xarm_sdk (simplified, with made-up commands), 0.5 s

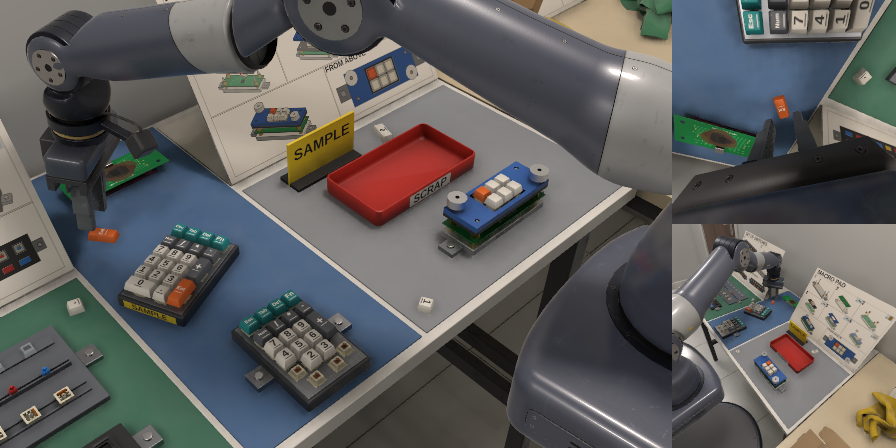R 706 241 846, 9 6 -99, -55 84 1, 28. Base. Camera -10 604 1477, 49 -57 -66, -76 -65 0
arm.set_servo_cartesian([705.9, 241.0, 845.7, 179.7, 6.1, -146.7])
arm.set_gripper_position(216)
base.move(0.0, 0.0, 0.0)

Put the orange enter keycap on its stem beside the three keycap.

arm.set_servo_cartesian([708.7, 242.4, 838.6, 180.0, 6.6, -146.9])
